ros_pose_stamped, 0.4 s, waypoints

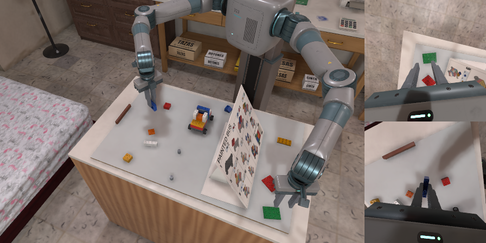R 697 -91 967, 0 0 -100, -99 11 0, 14. L 678 653 966, 0 -1 -100, 70 -72 0, 41. Base. Camera 1204 705 1876, -44 -49 -75, -73 68 -2
right_pose: {position: {x: 0.6974, y: -0.0908, z: 0.9672}, orientation: {x: 0.667, y: -0.745, z: 0.001, w: 0.001}}
right_gripper: {position: 0.0144}
left_pose: {position: {x: 0.6780, y: 0.6527, z: 0.9657}, orientation: {x: 0.927, y: 0.375, z: -0.002, w: 0.002}}
left_gripper: {position: 0.0407}
base: {forward: 0.0000, left: 0.0000, turn_left: 0.000}

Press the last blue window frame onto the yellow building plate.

right_pose: {position: {x: 0.6971, y: -0.0905, z: 0.9671}, orientation: {x: 0.667, y: -0.745, z: 0.002, w: 0.000}}
right_gripper: {position: 0.0005}
left_pose: {position: {x: 0.6774, y: 0.6527, z: 0.9660}, orientation: {x: 0.925, y: 0.380, z: -0.001, w: 0.002}}
base: {forward: 0.0000, left: 0.0080, turn_left: -0.028}
